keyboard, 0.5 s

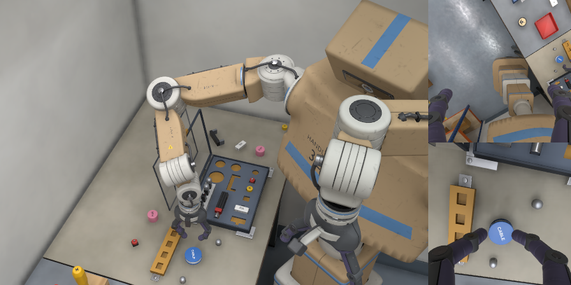R -78 1198 791, 1 100 0, 99 -1 -17, 33, tips 0 -25 146, 0 24 147. L 165 694 401, -2 100 -1, -66 0 75, 126, tips 0 75 146, 0 -74 147. Base. Camera 1275, -1 71 70, 100 1 0

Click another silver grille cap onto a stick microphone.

R> a24 f22 s93 e7
